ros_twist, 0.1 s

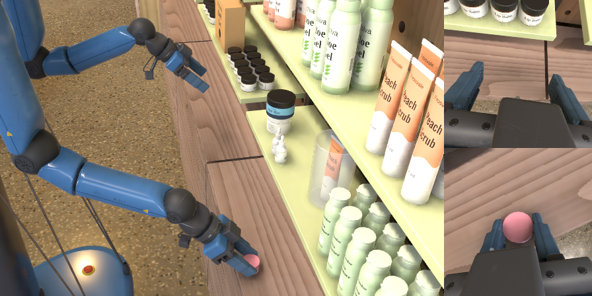R 550 -386 827, 67 -20 -71, -29 -96 0, 40. L 530 157 1020, 73 -7 -68, -9 -100 0, 94. Camera 347 -1073 1664, 16 80 -59, 98 -19 1

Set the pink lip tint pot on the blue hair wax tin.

right_twist: {linear: {x: 0.000, y: 0.000, z: 0.000}, angular: {x: 0.00, y: 0.00, z: 0.00}}
right_gripper: {position: 0.030}
left_twist: {linear: {x: 0.000, y: 0.000, z: 0.000}, angular: {x: 0.00, y: 0.00, z: 0.00}}
left_gripper: {position: 0.094}
